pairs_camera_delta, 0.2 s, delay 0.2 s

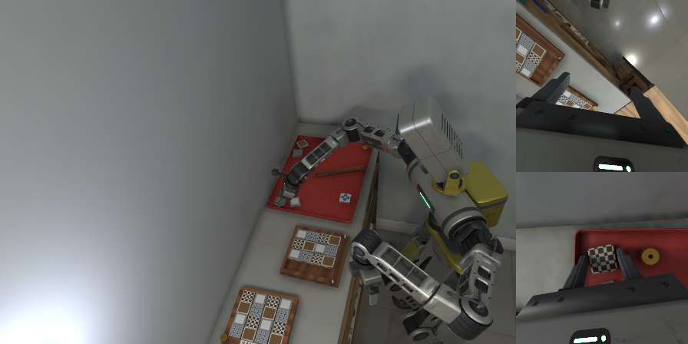R 100 121 1906, -35 60 72, 14 -72 67, 52. L 317 329 1260, 16 69 71, 19 68 -71, 110. Base. Camera 1466, -16 -69 -71

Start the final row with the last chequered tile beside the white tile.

R: position x=+0 y=+0 z=+0 grip=-17 | L: position x=+0 y=+0 z=+0 | base forward=+0 left=+0 turn_left=+0.0
